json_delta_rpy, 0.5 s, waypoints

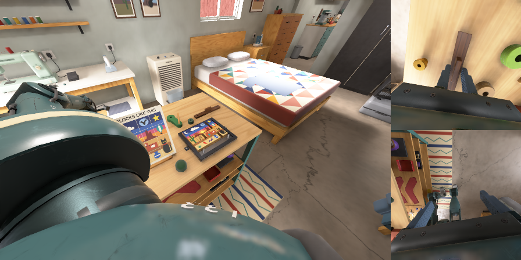R 356 -216 319, 0 0 -100, 0 -100 0, 110. L 159 785 38, 0 0 -100, -10 -100 0, 26. Base. Head 39 44. Camera 93 52 572, 56 46 -69, 64 -77 0

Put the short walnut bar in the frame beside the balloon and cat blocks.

{"left": {"position": {"x": 0.6, "y": -0.8, "z": 0.0}, "grip": 0.00}}
